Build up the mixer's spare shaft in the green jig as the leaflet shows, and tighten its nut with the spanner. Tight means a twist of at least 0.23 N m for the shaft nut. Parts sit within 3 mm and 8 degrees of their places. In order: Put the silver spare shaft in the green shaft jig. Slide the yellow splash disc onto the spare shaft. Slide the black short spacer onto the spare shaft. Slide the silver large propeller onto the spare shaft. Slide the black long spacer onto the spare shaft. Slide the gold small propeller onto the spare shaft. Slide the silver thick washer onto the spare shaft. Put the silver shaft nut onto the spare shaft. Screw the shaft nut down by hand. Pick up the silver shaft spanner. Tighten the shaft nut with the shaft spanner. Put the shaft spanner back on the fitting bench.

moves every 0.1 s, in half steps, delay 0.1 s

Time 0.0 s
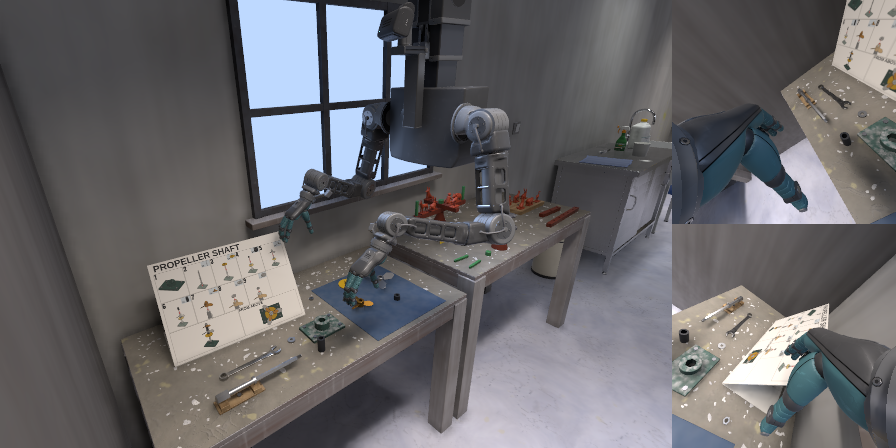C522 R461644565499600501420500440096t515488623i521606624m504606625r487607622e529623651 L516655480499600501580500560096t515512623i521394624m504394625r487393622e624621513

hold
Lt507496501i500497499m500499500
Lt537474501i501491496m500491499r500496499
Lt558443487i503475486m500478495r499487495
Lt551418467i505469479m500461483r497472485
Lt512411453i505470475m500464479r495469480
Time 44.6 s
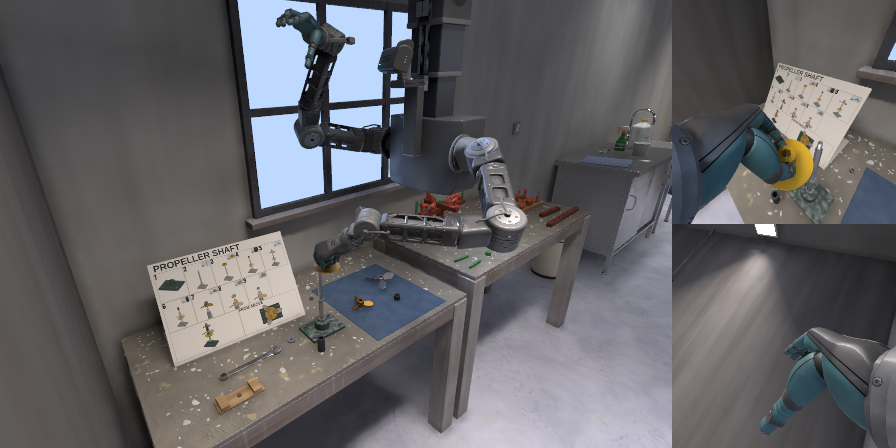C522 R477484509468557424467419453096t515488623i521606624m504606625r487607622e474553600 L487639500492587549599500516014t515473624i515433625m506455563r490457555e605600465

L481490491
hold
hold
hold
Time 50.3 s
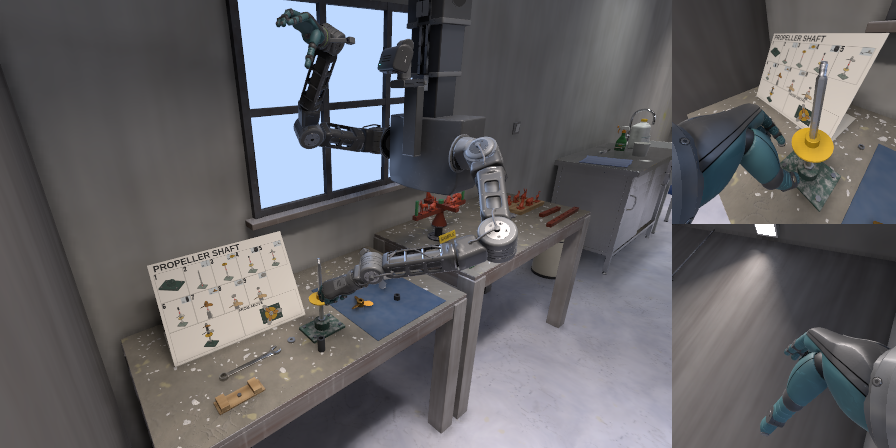C522 R477484509468557424466419453096t515488623i521606624m504606625r487607622e474553600 L500679509492587549599501515032t515486624i515421625m506456574r490460566e611612470

L572536557500508500500e546506499
L572536559502508500500e542506501
L572534557502508500500
L572536557500508498500
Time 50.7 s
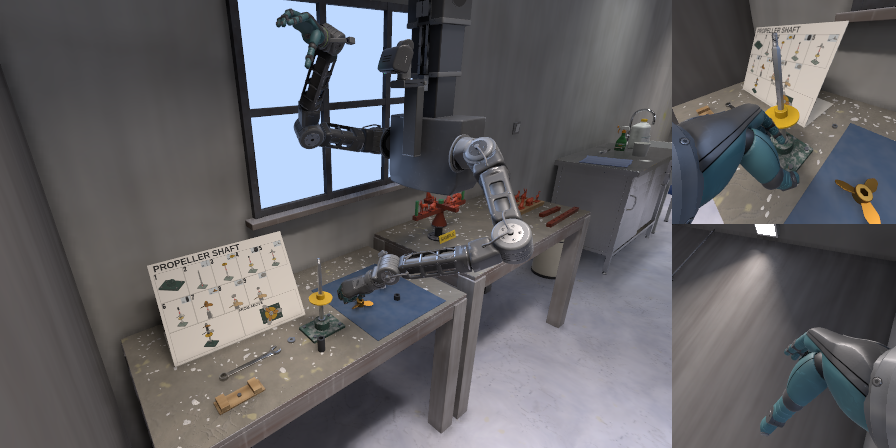C522 R477484509468557424467419453096t515488623i521606624m504606625r487607622e474553600 L513686520494587550600501510032t515485624i515421625m506456574r490460566e621614471

L572536557500506498500
L570536557500506500500
L572536555500508500500
L572536557500508500500
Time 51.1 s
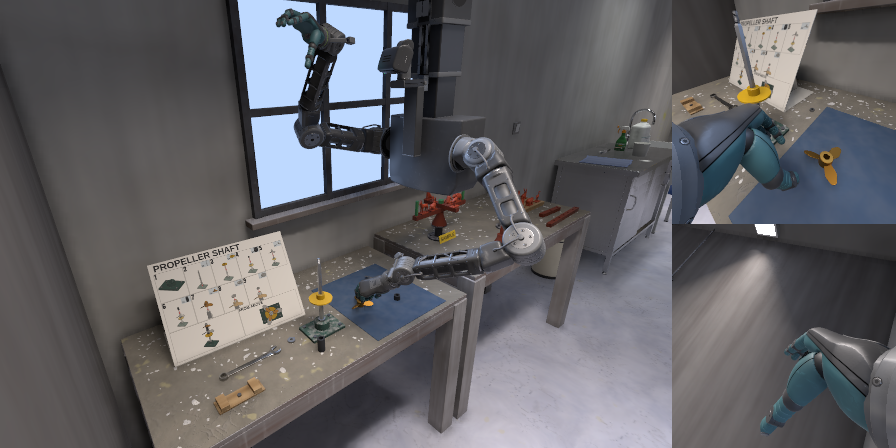C522 R477484509468557424466419453096t515488623i521606624m504606625r487607622e474553600 L529694532497587550600501505032t515485624i515421625m506456574r490460566e631617474

L570536557500508498500
L572536557500508498500
L572536555500508500500
L570534555500508500500
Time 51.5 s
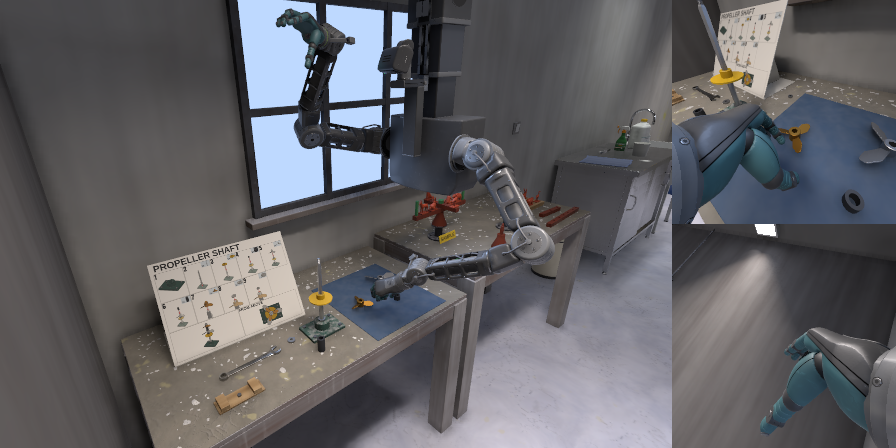C522 R477484509468557424466419453096t515488623i521606624m504606625r487607622e474553600 L547703546501587550600500498032t515485624i515421625m506456574r490460566e640621480

L559530548500506500500
L544522535500504500500
L525512520
hold
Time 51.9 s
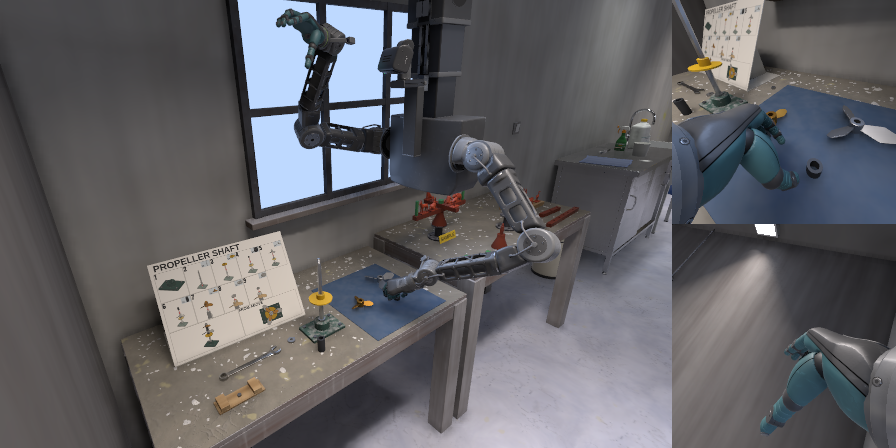C522 R477484509468557424466419453096t515488623i521606624m504606625r487607622e474553600 L555707553502587550600500495032t515485624i515421625m506456574r490460566e646623484

L500500500
hold
L502502502t500495500i500505500
L503508512
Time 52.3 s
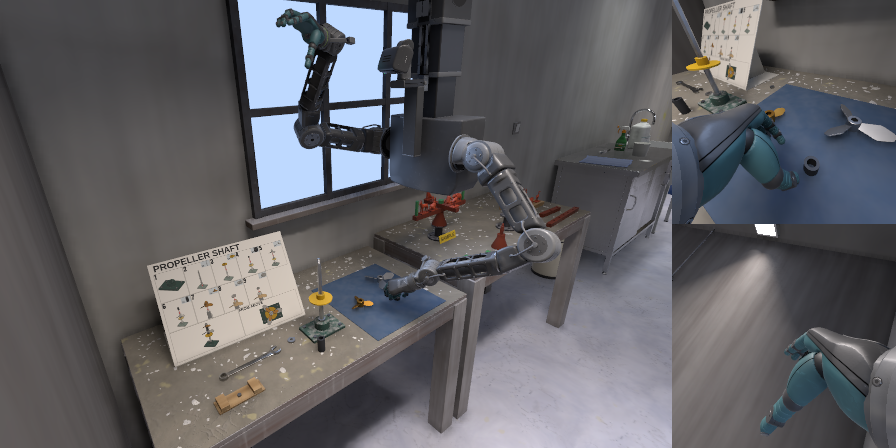C522 R477484509468557424466419453096t515488623i521606624m504606625r487607622e474553600 L555707553502587550600500495031t515485624i515422625m506456574r490460566e646623484

L506514523t500499500i500501500
L510518533t500496500i500504500m500500499
L511522535t500499500i500501500m499500500
L510522531t500496500i500506500
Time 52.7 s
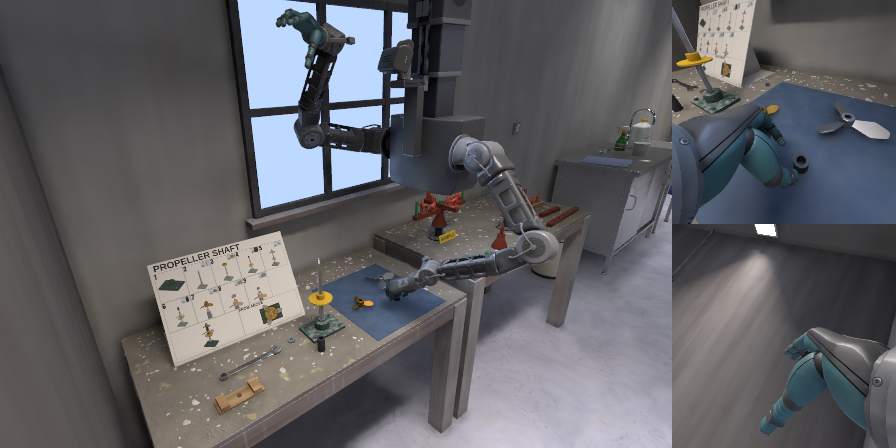C522 R477484509468557424466419453096t515488623i521606624m504606625r487607622e474553600 L557711559502587550600500495024t515480624i515426625m506456574r490460566e647627489

L509522521t500500501i500499500m500500501
L505518512t500501500i500499500
L503514508t500501500
hold
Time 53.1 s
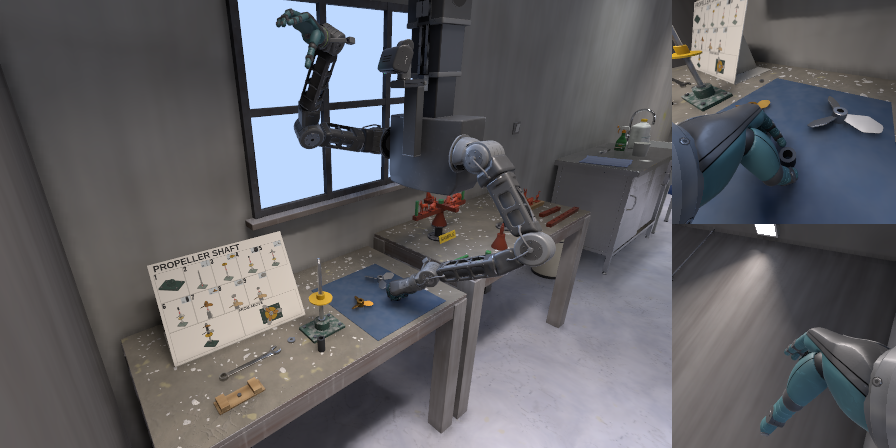C522 R477484509468557424466419453096t515488623i521606624m504606625r487607622e474553600 L558715562502587550600500495024t515480624i515426625m506456574r490460566e648630493

hold
hold
Lt500495500i500505500
hold
Lt500495500i500505500
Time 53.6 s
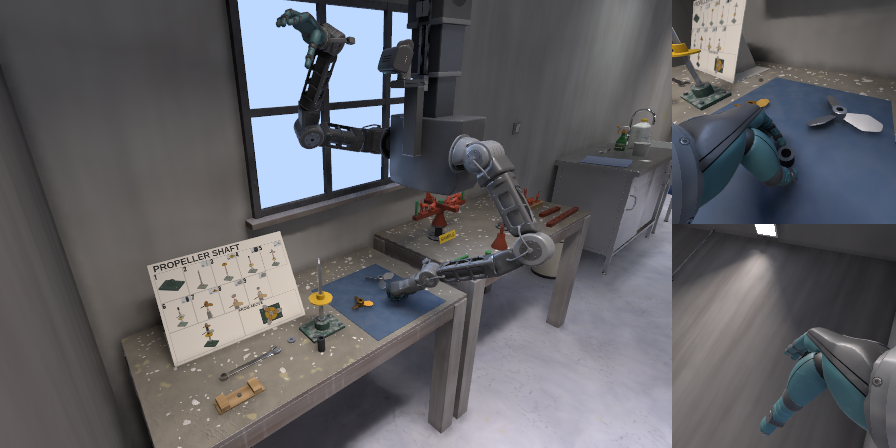C522 R477484509468557424467419453096t515488623i521606624m504606625r487607622e474553600 L558715563502587550600500495021t515478624i515428625m506456574r490460566e648630493

Lt500496500i500505500
Lt500496500i500505500
Lt500496500i500505500
Lt500496500i500505500
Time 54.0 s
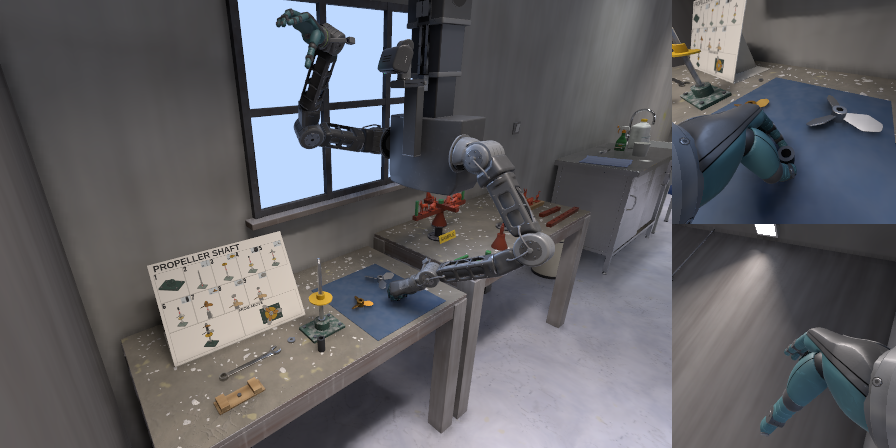C522 R477484509468557424467419453096t515488623i521606624m504606625r487607622e474553600 L558715563502587550600500495013t515473624i515434626m506456574r490460566e648630493

Lt500496500i500506500
Lt500497499i500504499m500500499
Lt500491497i501509497m500500497r500500498
L500502500t501486495i502513495r500500497
Lt501485496m500500497
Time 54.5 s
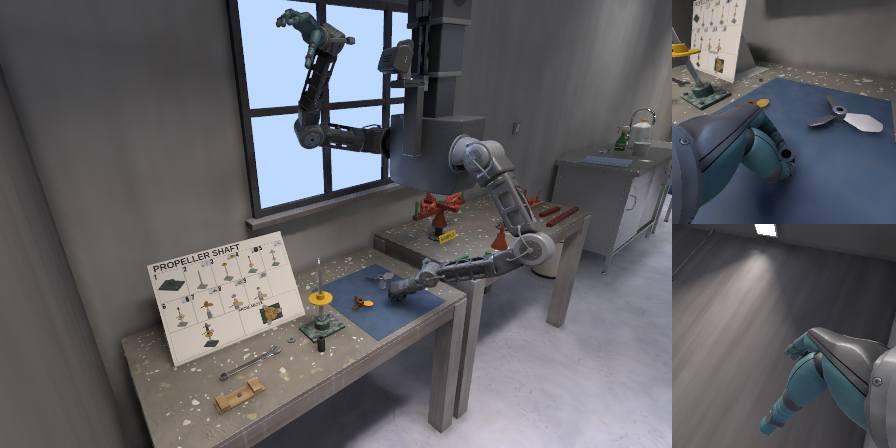C522 R477484509468557424466419453096t515488623i521606624m504606625r487607622e474553600 L558715563502587550600500495010t515471624i515437625m506456572r490460564e648630493

L500498500t501485496i502514496m500500497r500500497
L498482500m500500497r500500497
L496466496m500500497
L483450485500498500500m500500497r500500497
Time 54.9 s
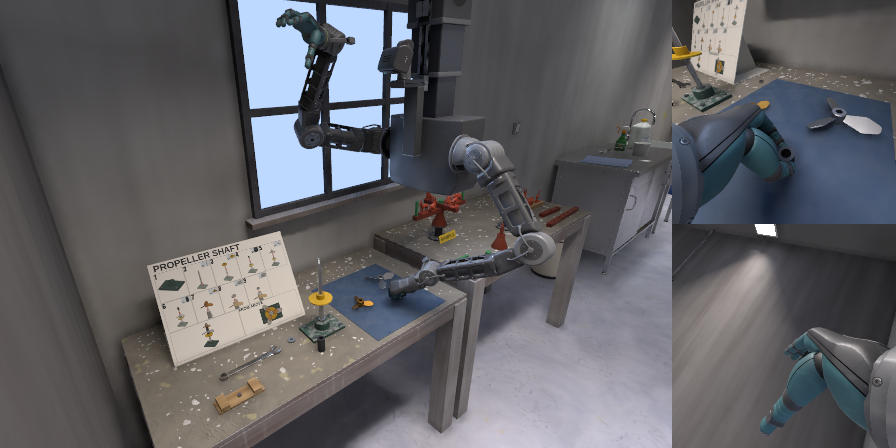C522 R477484509468557424466419453096t515488623i521606624m504606625r487607622e474553600 L558710562502587550600500495009t515470624i515437625m507456568r490460561e648629492

L468438474500496500500
L451434462500494500500m500500497r500499497e480478466
L441436454500492500500
L436438449500490500500m500500497r500499498
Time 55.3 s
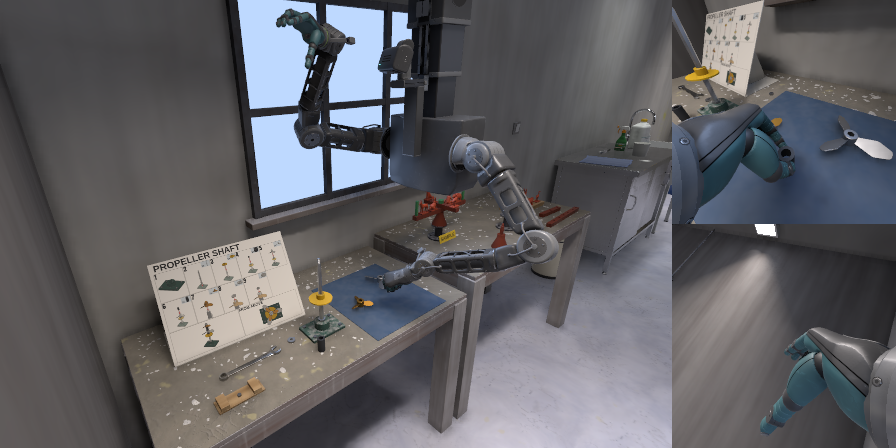C522 R477484509468557424467419453096t515488623i521606624m504606625r487607622e474553600 L548698555500587550600500500009t515470624i515437625m507456566r490459558e645625486

L435440451502490500500
L435440451502492500500
L438440449500492500500m500499499r500499499
L436438449500490500500
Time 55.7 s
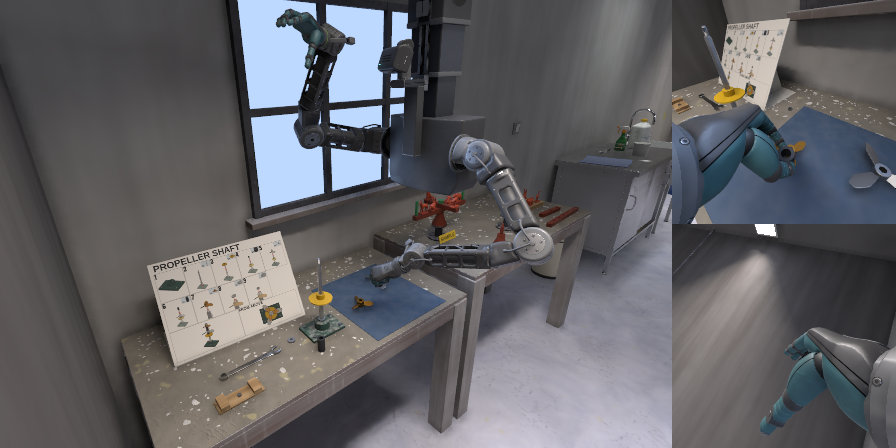C522 R477484509468557424467419453096t515488623i521606624m504606625r487607622e474553600 L534685544497587550600500507009t515470624i515437625m507456564r490458556e639622480

L435438451500490500500
L435438451500492500500
L438438449500492500500
L438438449500490502500
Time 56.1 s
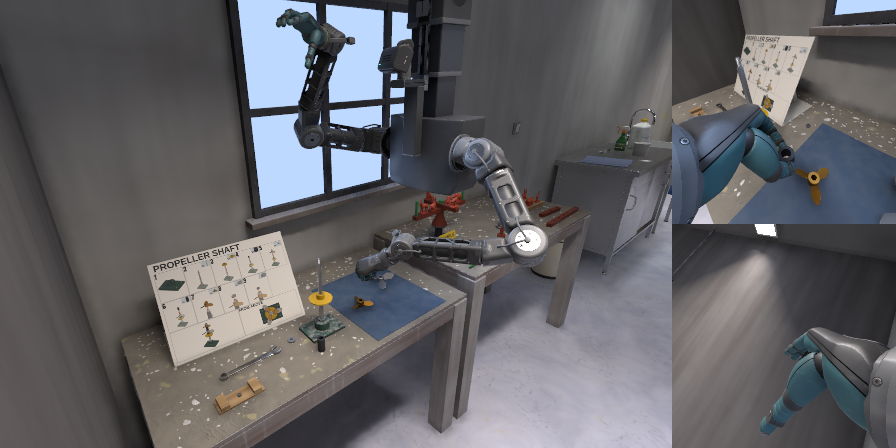C522 R477484509468557424467419453096t515488623i521606624m504606625r487607622e474553600 L520671533493586550599500513010t515470624i515437625m507455563r490457556e631619476

L438440449498490500500
L435440451498490500500e453484483
L434438449500490500500
L436438449500490500500
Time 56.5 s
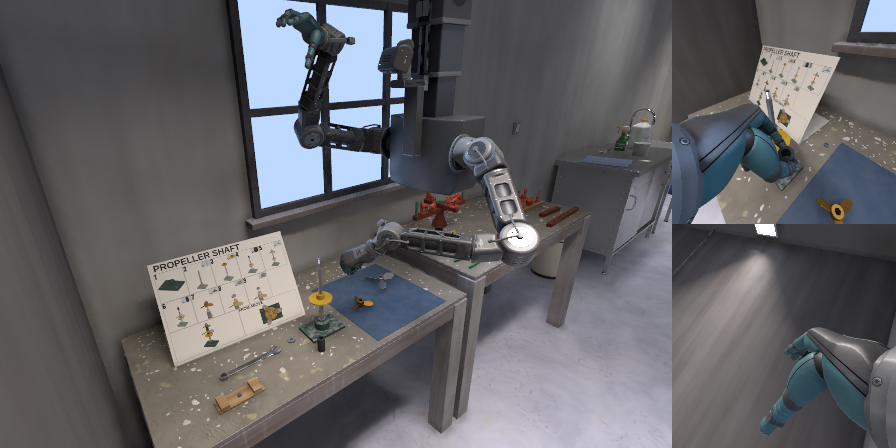C522 R477484509468557424467419453096t515488623i521606624m504606625r487607622e474553600 L506658522490587549598500521010t515470624i515437625m507455563r490457556e621616472

L437440451500492502500
L437440451500492502500
L440440449500490500500
L447448458500492500500
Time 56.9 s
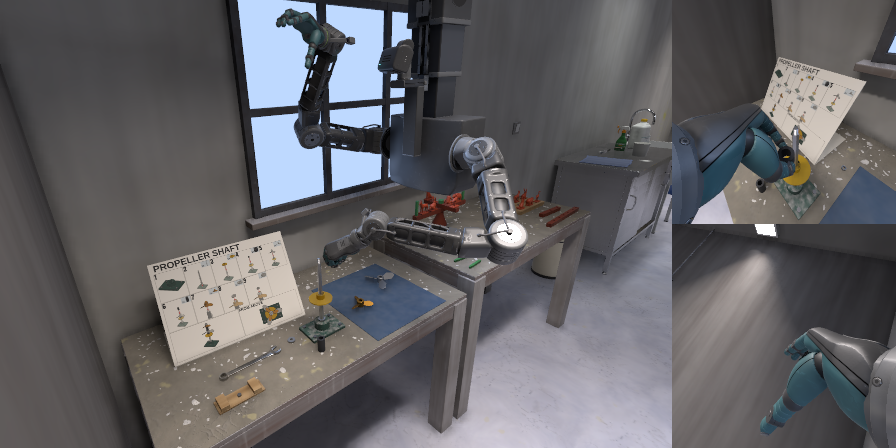C522 R477484509468557424467419453096t515488623i521606624m504606625r487607622e474553600 L492644511486587548596500527010t515470624i515437625m507455563r490457556e611613471

L458462469500494500500
L477480482
hold
hold
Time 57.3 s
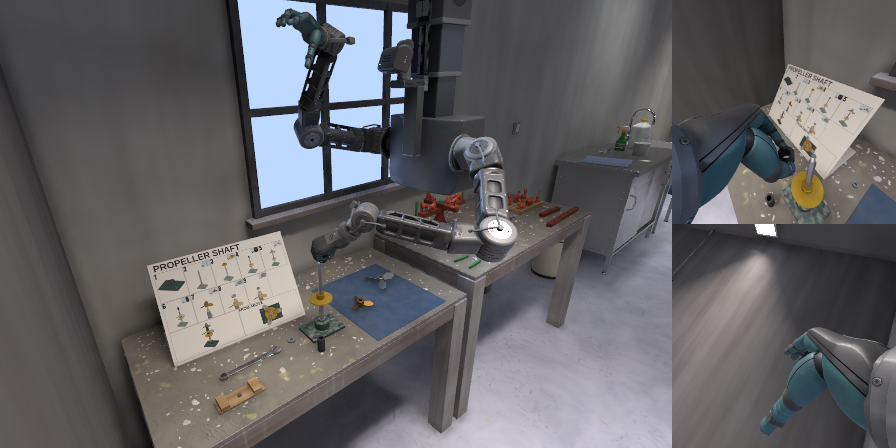C522 R477484509468557424467419453096t515488623i521606624m504606625r487607622e474553600 L487639507485587548596500529010t515470624i515437625m507455563r490457556e606611471

hold
L495502516
L490504533
L486504549
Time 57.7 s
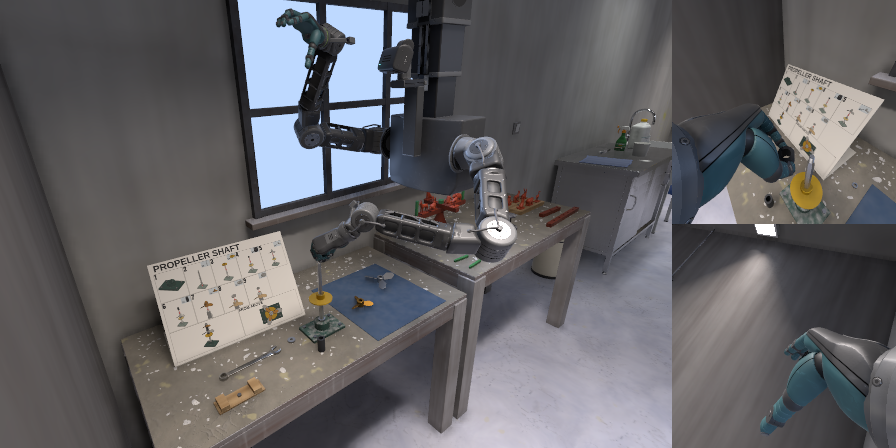C522 R477484509468557424466419453096t515488623i521606624m504606625r487607622e474553600 L486640510485587548596500529010t515470624i515437625m507455563r490457556e604612472

L484506551498500502500
L487512539
L492516525
L497518512
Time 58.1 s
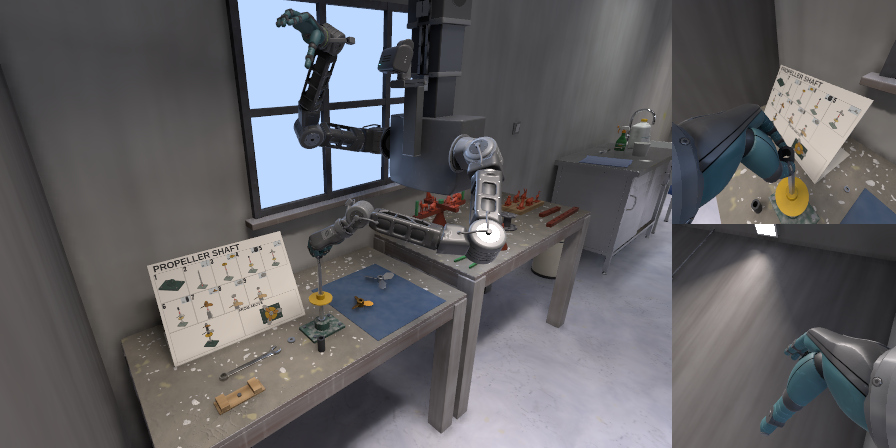C522 R477484509468557424466419453096t515488623i521606624m504606625r487607622e474553600 L483642519484587547596501529010t515470624i515437625m507455563r490457556e600615475

L500516504
L500514500
L500510500
hold
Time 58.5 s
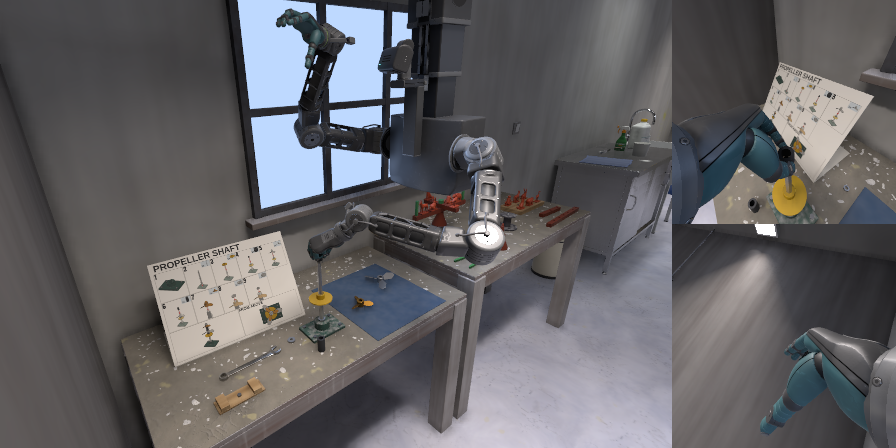C522 R477484509468557424467419453096t515488623i521606624m504606625r487607622e474553600 L483645519484587547596501529010t515470624i515437625m507455563r490457556e600616475

hold
hold
L500506500e500496498
L500514500e502498498
L500520498
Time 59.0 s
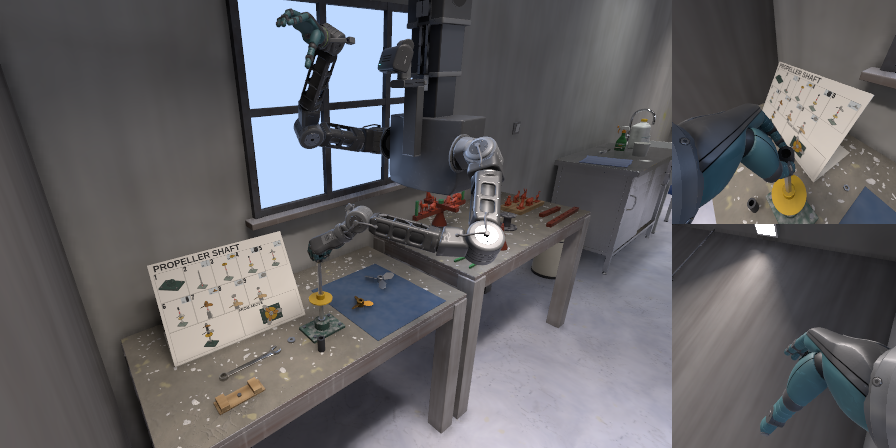C522 R477484509468557424467419453096t515488623i521606624m504606625r487607622e474553600 L483646519484587547596501529010t515470624i515437625m507455563r490457556e600616475

L500526500
L500542500
L500562500
L500572500
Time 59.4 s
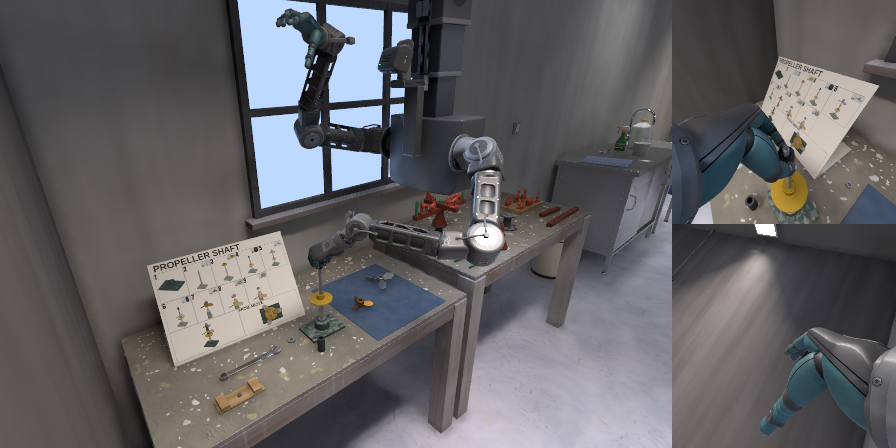C522 R477484509468557424466419453096t515488623i521606624m504606625r487607622e474553600 L483655519484587547596501529010t515470624i515437625m507455563r490457556e601619477

L500572502
L500572502
L500572500
L500560498
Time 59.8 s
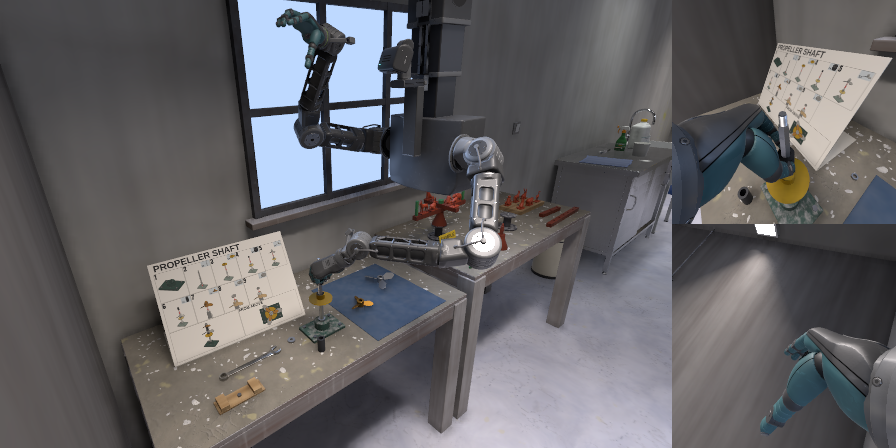C522 R477484509468557424466419453096t515488623i521606624m504606625r487607622e474553600 L483671519484587547596501529010t515470624i515437625m507455563r490457556e602623481

L500542500
L500526500
L500518500
hold
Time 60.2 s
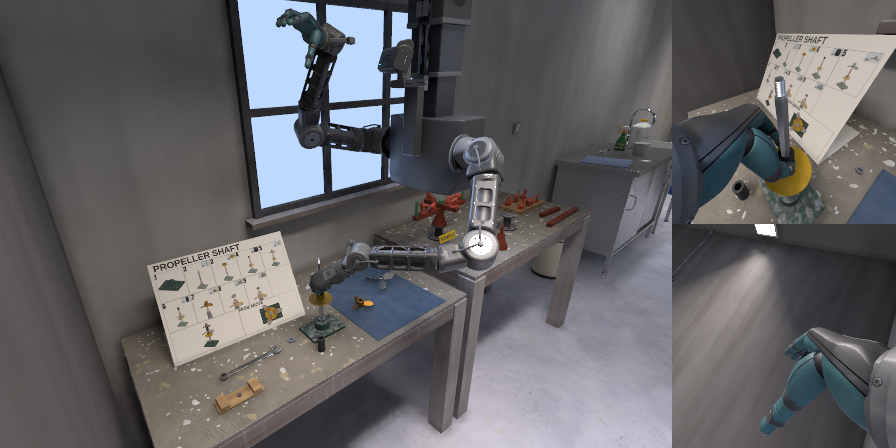C522 R477484509468557424467419453096t515488623i521606624m504606625r487607622e474553600 L482678519484587547596502529010t515470624i515437625m507455563r490457556e602625483

L502506500
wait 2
L502504500500500498500t501493498i501507498
Lt499500500i500501500
Lt500502500i500498500
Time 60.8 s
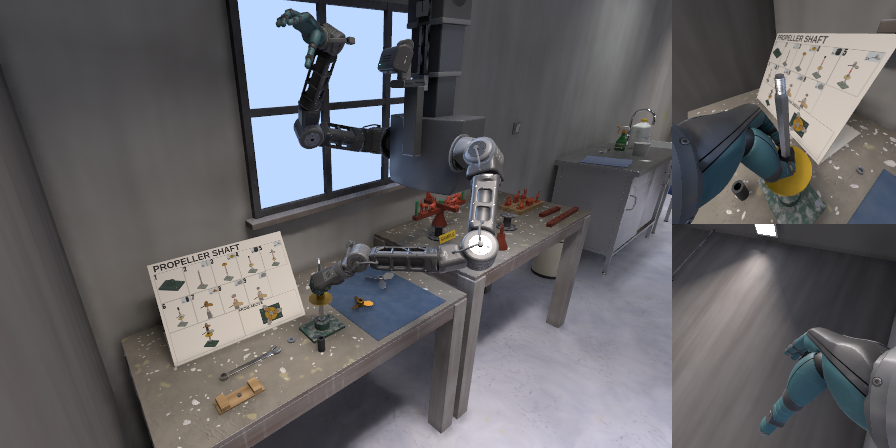C522 R477484509468557424467419453096t515488623i521606624m504606625r487607622e474553600 L482678519484587547596501529010t516471624i515437625m507455563r490457556e602625483

L504502500t500504500i500496500
Lt500510500i500489500m500500502r500501502
Lt500514500i500484499m500499504r500501505
L500494494t500510500i500489500m500500506r500502508
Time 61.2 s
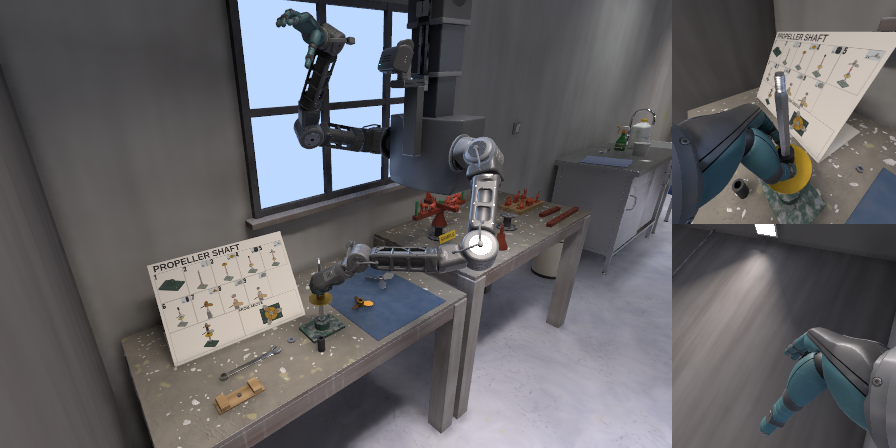C522 R477484509468557424466419453096t515488623i521606624m504606625r487607622e474553600 L483678519485587547596501529021t515478624i515429626m507455564r490458557e602625483

L503488484m500500506
L511478461m499501505r500501505e514476475
L518470441i500501500m499501504
L529466428m500501504r500500502
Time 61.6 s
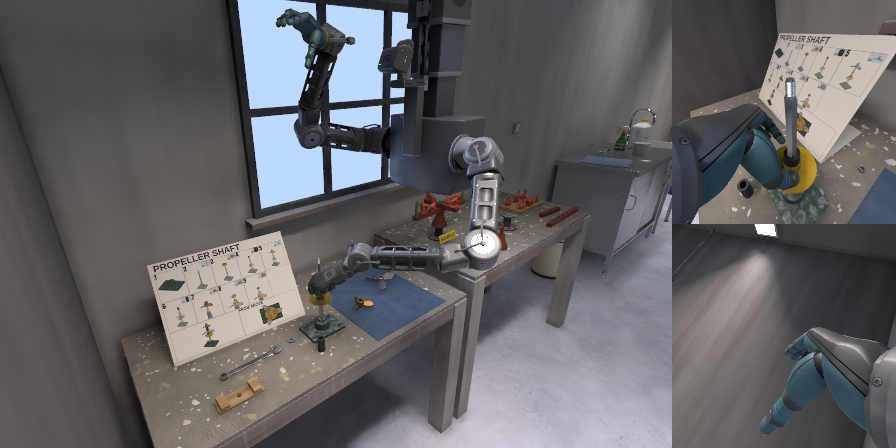C522 R477484509468557424467419453096t515488623i521606624m504606625r487607622e474553600 L485675513484587547596501530032t515485624i515421626m506455571r490460565e605621478

L538474441
L547496493500498500500
L552520552500496500500
L556534582502496500500
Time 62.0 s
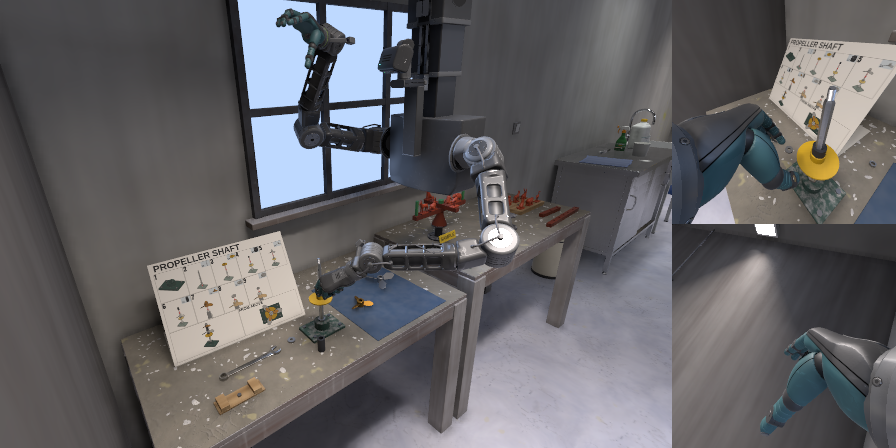C522 R477484509468557424467419453096t515488623i521606624m504606625r487607622e474553600 L493672507484587547595501531032t515485624i515421625m507456574r490460566e615620476

L556536584502496500500
L556534580500496500500
L554534584500496500500
L554534584e537532537
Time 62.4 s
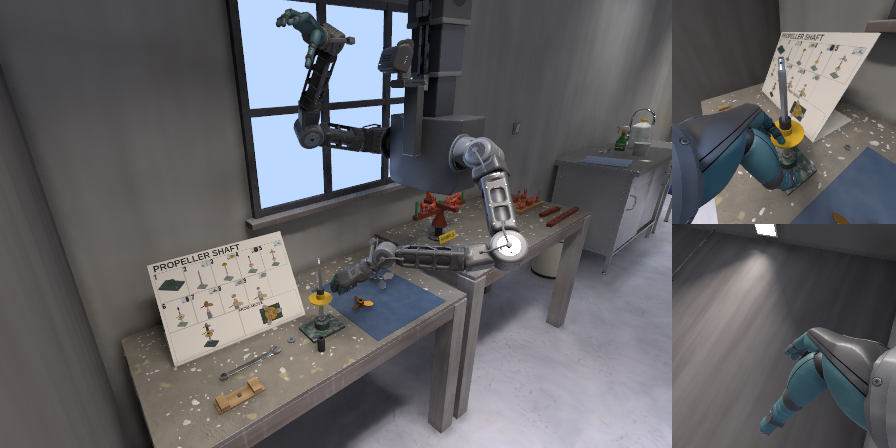C522 R477484509468557424466419453096t515488623i521606624m504606625r487607622e474553600 L507680527482587546594501534032t515485624i515421625m507456574r490460566e624628483

L554534582500496500500e537530539
L556532580500496498500e541534547
L556534582500496498500e542534553
L554534582500496500500
